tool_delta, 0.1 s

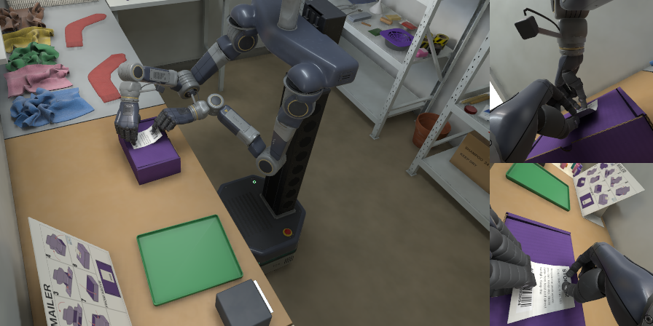R -299 992 1034, 0 100 -5, 0 -5 -100, 2, tips 15 35 125, 16 59 126, 7 43 74, -10 40 66, -21 39 59. L -228 983 1083, -65 67 -35, 54 74 42, 0, tips 15 -40 123, 16 -56 125, 6 -45 63, -10 -43 56, -22 -42 50. Base. Camera 1087, 7 72 69, 100 -10 0

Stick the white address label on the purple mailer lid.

R500499506500500500501t499499500i500500500r500500500l500500499 L500500500500500500501t500503500i499498500m500501500r500500500l501501501 B500500500
